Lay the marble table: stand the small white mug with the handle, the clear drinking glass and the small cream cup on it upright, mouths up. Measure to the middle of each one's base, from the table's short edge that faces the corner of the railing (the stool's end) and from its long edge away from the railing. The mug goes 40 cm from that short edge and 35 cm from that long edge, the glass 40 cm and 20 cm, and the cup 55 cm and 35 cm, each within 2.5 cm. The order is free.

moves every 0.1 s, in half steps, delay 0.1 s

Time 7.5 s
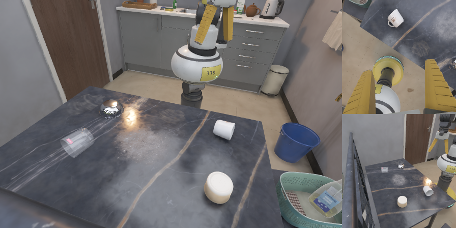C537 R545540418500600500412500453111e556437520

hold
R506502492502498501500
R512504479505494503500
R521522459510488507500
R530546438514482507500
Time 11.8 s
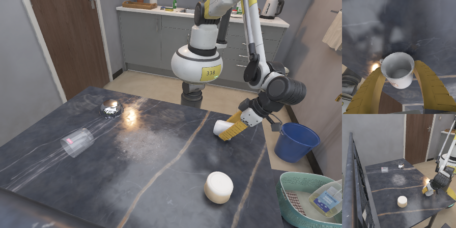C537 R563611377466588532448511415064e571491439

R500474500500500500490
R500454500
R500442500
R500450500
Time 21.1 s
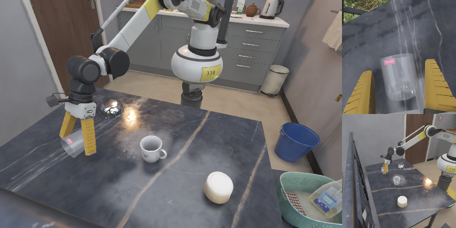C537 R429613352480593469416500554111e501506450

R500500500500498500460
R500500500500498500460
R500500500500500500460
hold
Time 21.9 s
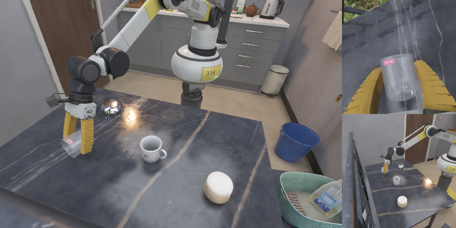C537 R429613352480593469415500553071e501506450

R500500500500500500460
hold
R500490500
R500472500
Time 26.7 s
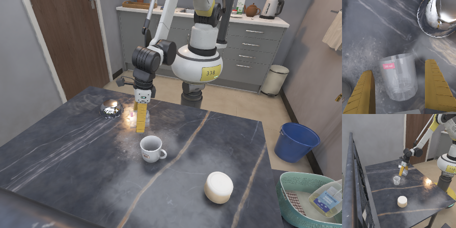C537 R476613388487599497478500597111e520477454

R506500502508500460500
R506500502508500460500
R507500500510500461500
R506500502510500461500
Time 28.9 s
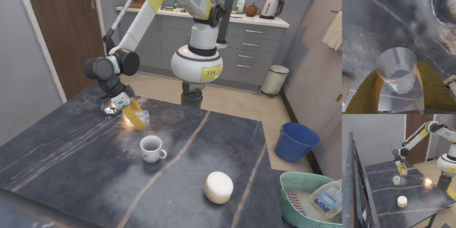C537 R479613388546588510477500597067e503497452

R500482500
R500464500
R500448500
R500444500
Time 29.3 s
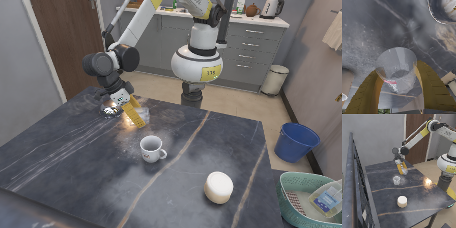C537 R479608388545588510477500597067e503495453

R500460500
hold
hold
hold
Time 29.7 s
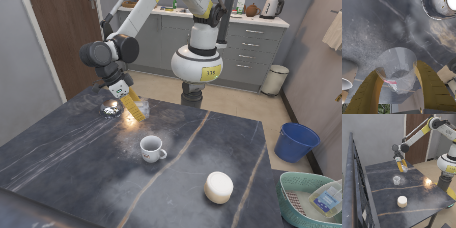C537 R479601388545588510477500597067e505490455

R503496499500502507500
R506494499499502516500
R512492496498504528500
R517494497498504535500
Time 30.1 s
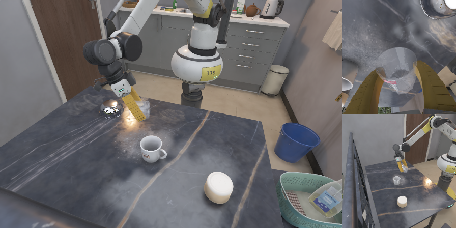C537 R479601388539592510478499598067e507487455

R519496496495504538500
R522498496495504538500
R521500495495506538500
R522502493495506538500
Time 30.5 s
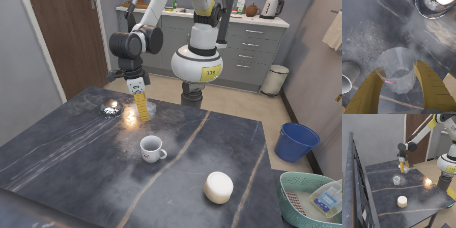C537 R484600387513599506482496598067e517476457

R521502495495504538500
R522502496497504539500
R522504496497506539500
R522504496495506538500
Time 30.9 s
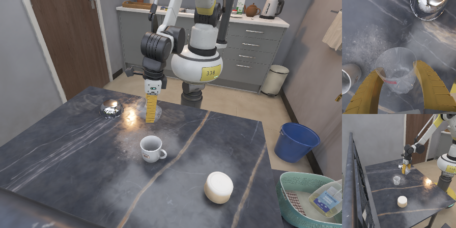C537 R488601386485599503487495599067e527470457

R519504496495504538500
R519506496495504538500
R521508495497506539500
R521508495497506539500
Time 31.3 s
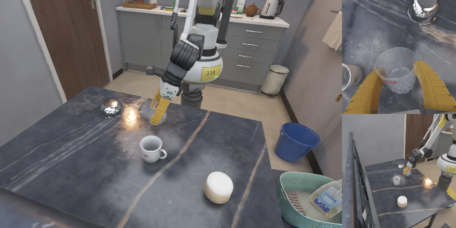C537 R492603385459591501492496600067e536470454

R521508495498506538500
R519510496497506537500
R518510498495506538500
R517512497497506539500
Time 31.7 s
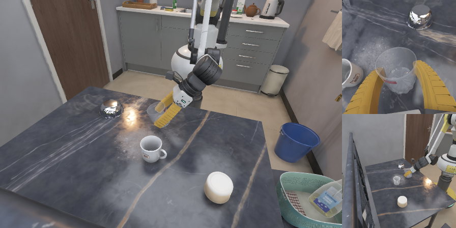C537 R496605384436576501498497600067e545476447

R517514497497506539500
R515516496497506537500
R511516498497504529500
R507516500500504522500
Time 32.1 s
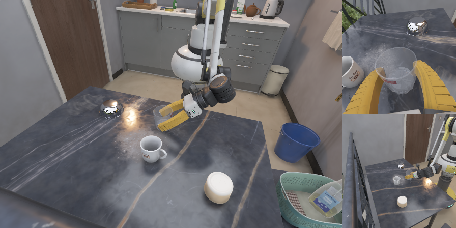C537 R499608384417556502502499600067e553489438

R503514499499502512500
R503512499
R502508501
hold
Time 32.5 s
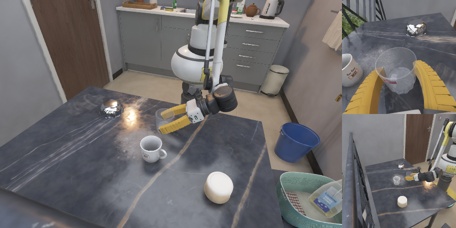C537 R500610384413550503503500600067e556496435

hold
hold
R500500500500500500540
R500500500500500500540
R500500500500500500540
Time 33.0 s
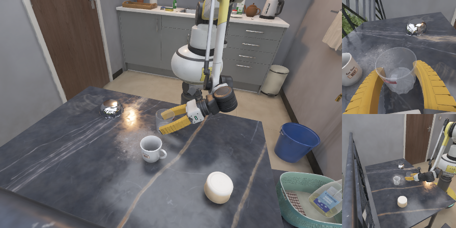C537 R500611383413550503503500600067e556497435

R500500500500500500539
hold
hold
R500498500
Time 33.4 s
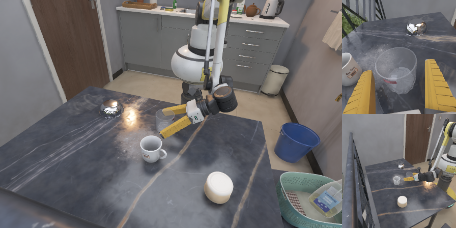C537 R500611383413550503503500600111e556497435

R503486499
R507468500
R514442500
R520426499
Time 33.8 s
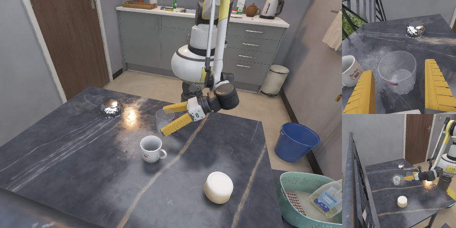C537 R501606384414550503503500600111e556494436

R520432499
R513454499
R504478501
hold
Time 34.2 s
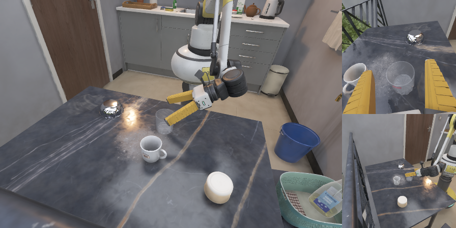C537 R504594383414550503503500600111e558483441

R500500500
hold
R502498497
R511490488501494498500
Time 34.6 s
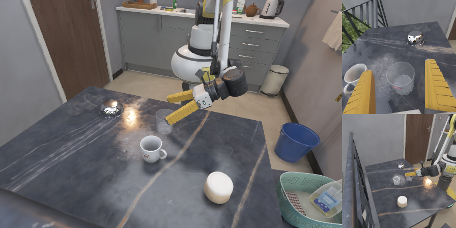C537 R504594383414550503503500600111e559483442

R523482474501488498500
R540478450501480496500
R557482425502474494500
R564486411502472494500
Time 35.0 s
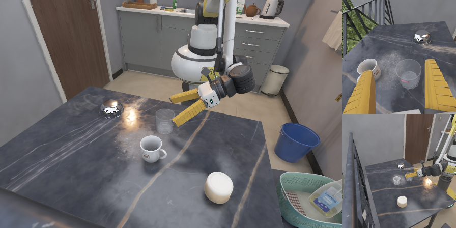C537 R510590376415552495493499600111e561480443

R566490407502472494500
R564496408502472494500
R565498406502470494500
R564502403500470493500
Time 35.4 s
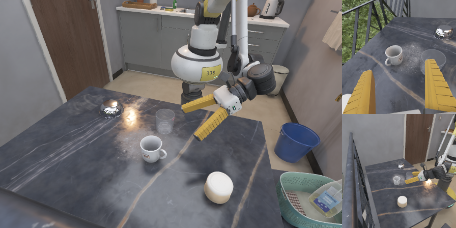C537 R524589357420556480474498597111e566481443

R563506405501470491500
R562510404501470491500
R558514406500470493500
R556522405500470493500
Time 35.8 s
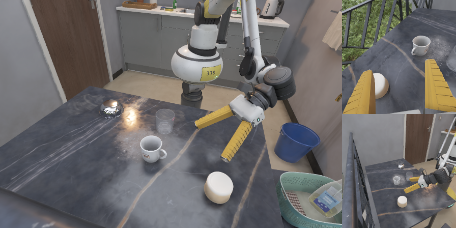C537 R536590337428561466456498590111e569485441

R553528410500472493500
R537532433502476494500
R516528463501482496500
R503516485498488496500
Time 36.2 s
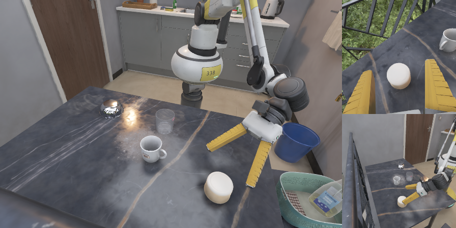C537 R545595321437564456441498581111e571494437

hold
hold
R500500500500500500500
R498506499
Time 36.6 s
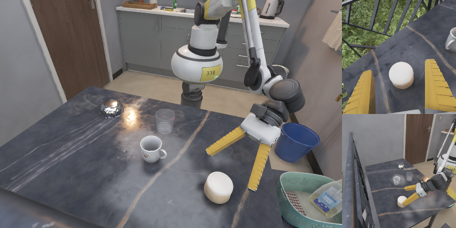C537 R546597320440564452438500579111e570495437

R493526495
R488548489
R483564486
R483568486
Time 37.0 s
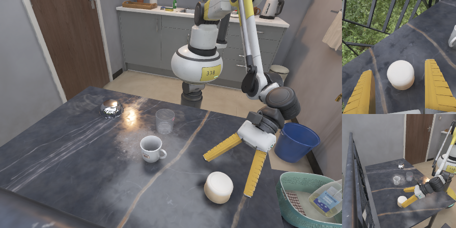C537 R544603319440564453438500579111e570499435

R485556490
R491536492
R497514498
hold
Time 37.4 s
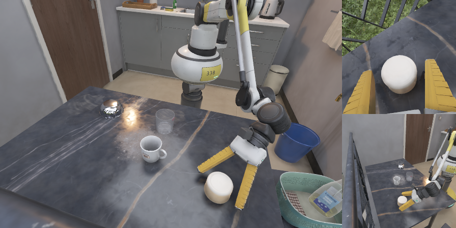C537 R541613316440564453438500579111e569510432

hold
R500500500500500500460
R500500500500500500460
R500500500500500500460
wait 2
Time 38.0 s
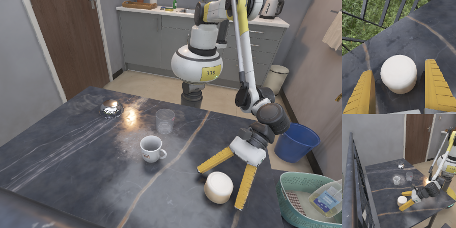C537 R541614317440564453438500579110e569510432

R501500498500500500460
R501500498500500500460
R500500500500500500490
R500500500500500500490
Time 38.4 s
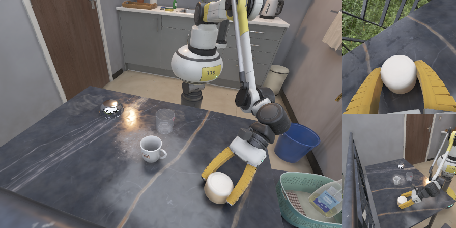C537 R541614316440564453438500579072e569510432

R500500500500500500490
R500496500
R500482500
R500464500
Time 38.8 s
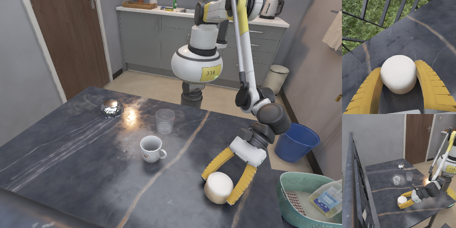C537 R541613316440564453438500579071e569510432

R500448500
R500444500
R500462500
hold
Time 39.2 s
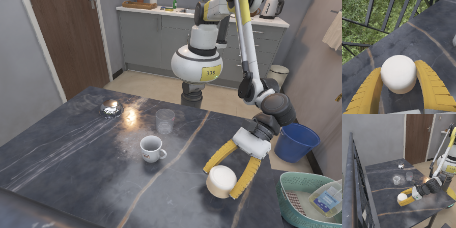C537 R541604316440565453438500579071e568503434

hold
hold
R495488507502502494500
R488476511503506485500
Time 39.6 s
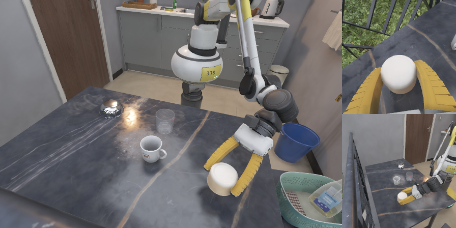C537 R541602316440564453438500579071e568501434

R472464522505512475500
R458458532507514468500
R451456539507514466500
R447458541507516466500
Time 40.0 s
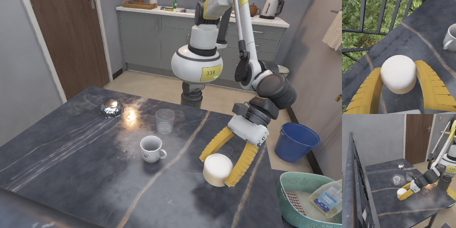C537 R536596321448575459445507583071e563491438

R445464545508516464500
R443470543508516464500
R441474547508516464500
R441478547507516466500
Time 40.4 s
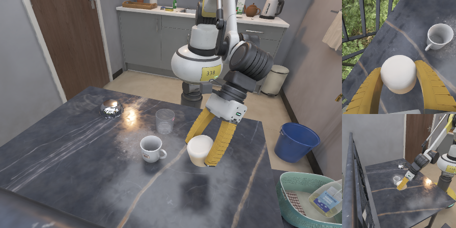C537 R525588330464588468457515589071e552479444

R440482548507516466500
R440486548508516464500
R439492546508514464500
R438496547508516464500
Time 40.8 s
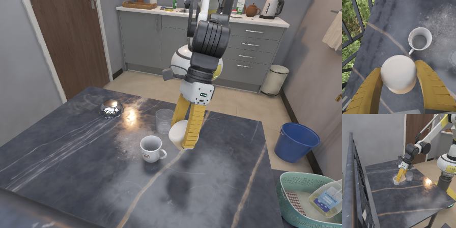C537 R513584340484595475472520594071e542473450

R439500550507516466500
R439504550507516466500
R438510547508516464500
R439516546508514464500
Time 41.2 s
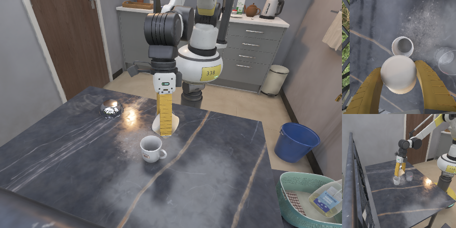C537 R500584350506598480488521597071e530472453

R441520547508514464500
R444522546507516466500
R445528545508516467500
R443532543508516464500
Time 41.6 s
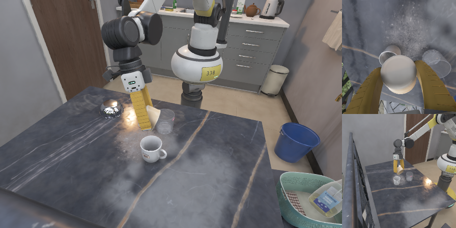C537 R488588360529594482504517598071e517478455

R444538542508514464500
R448542540507514466500
R451548539508516464500
R455550537507516466500
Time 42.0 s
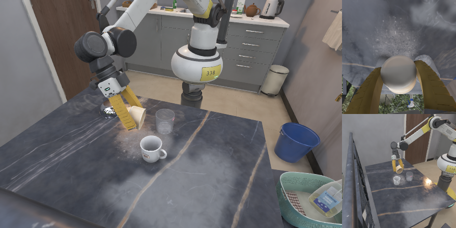C537 R477595368550585482518510598071e504491455

R462550530507512473500
R472548522505508482500
R480544515502504489500
R486538510
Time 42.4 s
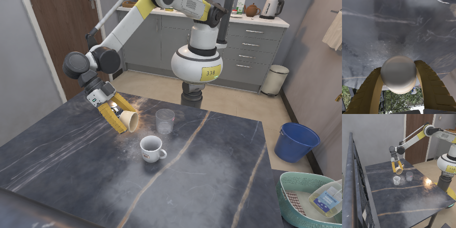C537 R469606375564574480528501596071e493507456

R494526505
R499516502502500501500
R499506502
R500502500
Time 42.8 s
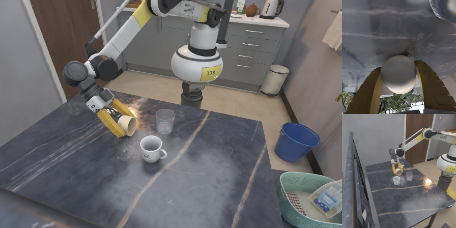C537 R467612376565573480529500596071e491513457

hold
hold
R500502500500500500540
hold
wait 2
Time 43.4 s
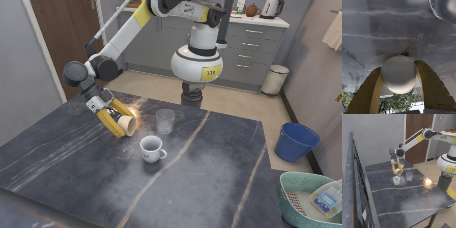C537 R467612376566573480529500596074e491514457

hold
hold
R500500500501500506500
R500500500504500512500
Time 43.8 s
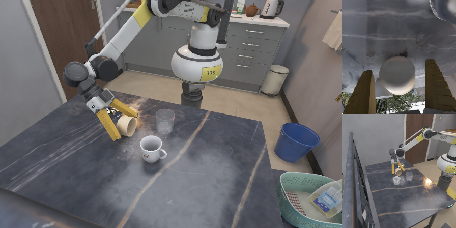C537 R467612376565573480529500596111e491514457

R500500500507500522500
R498502499508500530500
R498502499511500537500
R500500500512500540500
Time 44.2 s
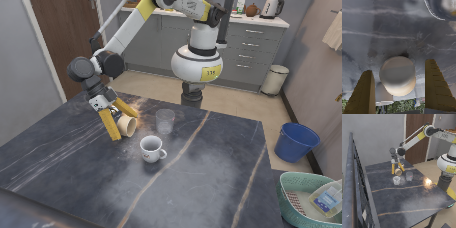C537 R467612376552584484529500596111e495506456

R500500500512500540500
R500500500512500540500
R497500501512500540500
R498500499513500541500
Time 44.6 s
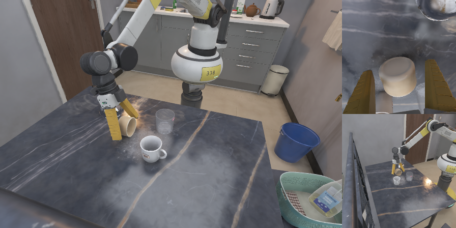C537 R467613376527596492529500596111e503495454

R500500500513500541500
R500500500512500540500
R499498502512500540500
R497498501512500540500
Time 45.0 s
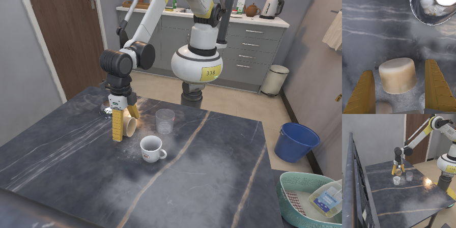C537 R467613376499600500529500596111e512488451

R498500499512500540500
R500500500512500540500
R500500500512500540500
R500498500513500538500
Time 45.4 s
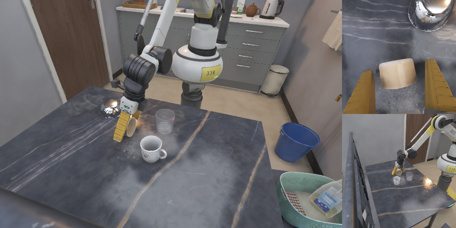C537 R466612377471595508529500596111e520487447

R500498500512500535500
R500498500510500528500
R500500500505500518500
hold
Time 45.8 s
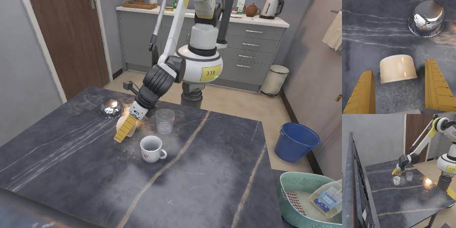C537 R466612377451586515529500596111e526490443

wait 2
R500500500500500500460
R500500500500500500460
R500500500500500500460
hold
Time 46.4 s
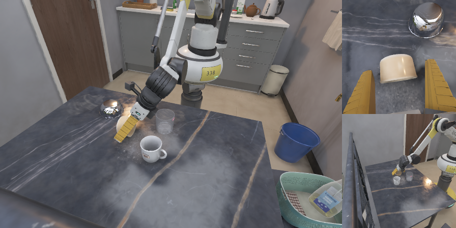C537 R466612376449585515529500596111e527491442

R500500500500500500460
R500500500500500500460
R500500500500500500490
R500500500500500500490
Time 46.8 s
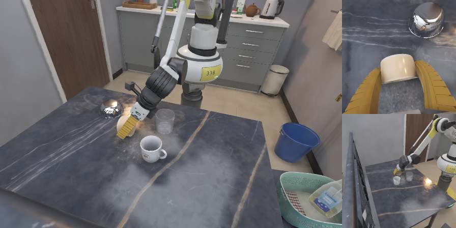C537 R466612376449585515529500596072e527491442

R500500500500500500490
hold
R500490500
R500474500
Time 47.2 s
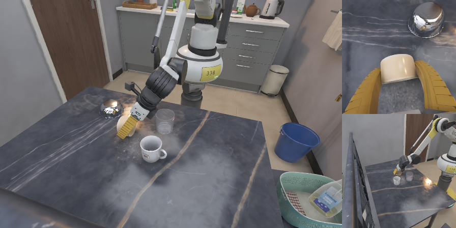C537 R466612376449585515529500596071e527491442

R500456500
R500442500
R500450500
R500474500
